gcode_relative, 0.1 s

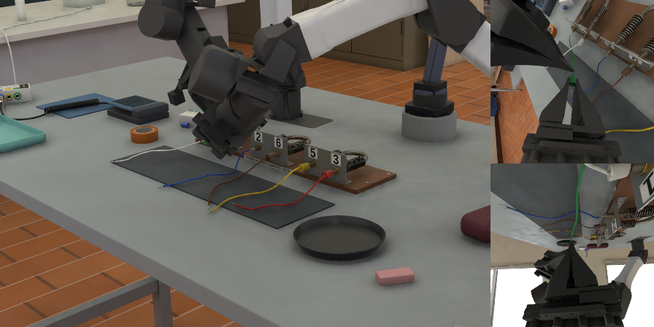R 379 -176 904, 14 70 -70, -99 9 -10, 0. L 394 -142 915, -21 -78 -59, -34 62 -70, 11. Camera 1302 758 1293, -68 -65 -33, -68 73 -4

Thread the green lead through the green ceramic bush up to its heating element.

T1 G91 G1 X-0.2 Y0.4 Z0.2 A0.1 B0.1 C0.0 S0.0
T2 G91 G1 X-0.4 Y0.1 Z0.2 A-0.2 B-0.2 C-0.3 S8.3
